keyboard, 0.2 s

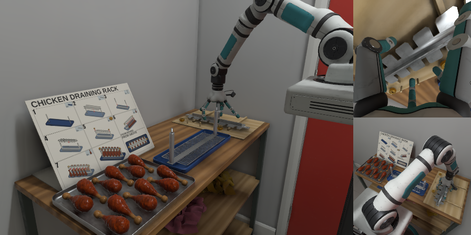R 219 406 1302, 0 100 -1, -58 0 -81, 111, tips 0 -64 147, 113 -37 129, 37 51 147, -37 52 147, -112 -36 130. Base. Camera 1234, 1 30 95, 100 -2 0

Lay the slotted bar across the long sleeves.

> f14
